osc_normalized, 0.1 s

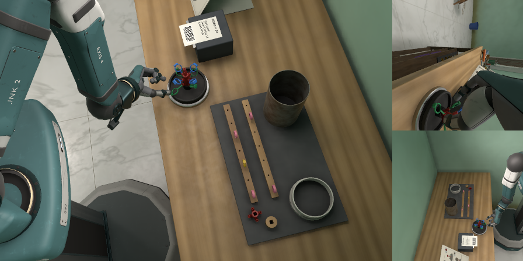R 367 306 85, 72 -2 -69, -10 99 -13, 20, tips 15 22 124, 16 71 125, 6 43 74. Base. Camera 418 -187 945, 1 36 -93, 97 -22 -8

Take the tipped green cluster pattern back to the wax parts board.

[0.009, -0.005, -0.039, 0.017, -0.018, -0.008, 0.62, -0.006, -0.024, 0.001, 0.000, 0.033, 0.002, 0.000, -0.002, 0.026, 0.000, 0.000, 0.000]
